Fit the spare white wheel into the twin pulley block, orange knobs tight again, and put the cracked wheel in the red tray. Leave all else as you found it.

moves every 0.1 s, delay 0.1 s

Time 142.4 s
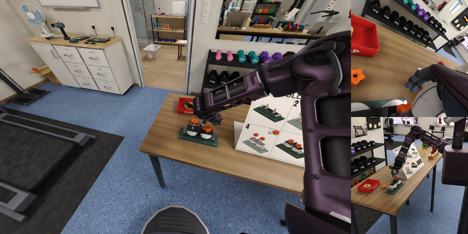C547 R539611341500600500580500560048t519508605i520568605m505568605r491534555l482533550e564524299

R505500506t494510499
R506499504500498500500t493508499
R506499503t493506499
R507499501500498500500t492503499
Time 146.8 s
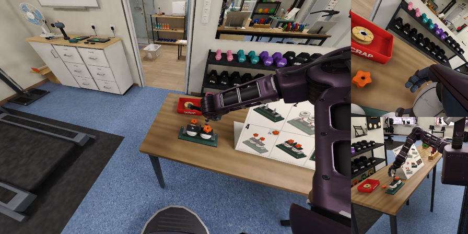C547 R540611345500600500560500580038t513517604i520568605m505568605r491534555l482533550e572527296

Rt494489499
R500500496500499500500t494488499
R503500497500498500500t494487499e508505498
R505500496t493486499e513507496
R506500495500498500500t493486499e513508496
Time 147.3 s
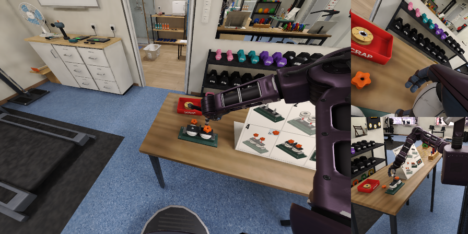C547 R541611346500600500559500580041t514514604i520568605m505568605r491534555l482533550e575529295

R505501493500497500500t492486499e511506496
R504501492t492485499
R502501491500497500500t492484499
R501501491500497500500t495483499
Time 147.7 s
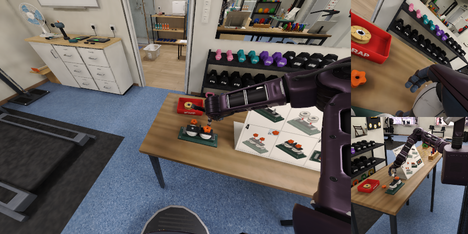C547 R544611345500600500558500582042t509513604i520568605m505568605r491534555l482533550e578530293

R500501491500497499500t499483499
R498501492500497499500t503485499
R497501492t506489500
R497500492500498500500t509493500
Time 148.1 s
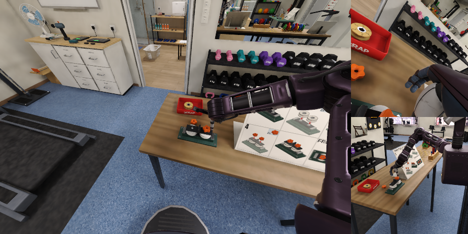C547 R544611343500600500554500584053t503502603i520568605m505568605r491534555l482533550e580530293

R496500493500498500500t510497501
R495500493500498500500t510500501
R494500494500498500500t510503501
R493500495t509505500
